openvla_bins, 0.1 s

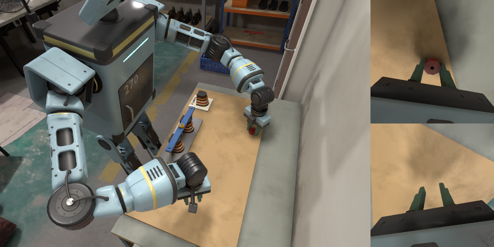R 27 271 792, 4 68 73, -97 19 -13, 35. L 322 34 1060, 4 68 73, 58 58 -57, 36. Base. Camera 840, -4 -68 -73

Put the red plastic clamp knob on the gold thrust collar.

128 128 128 128 128 128 82 123 120 118 127 124 122 63 128 128 128
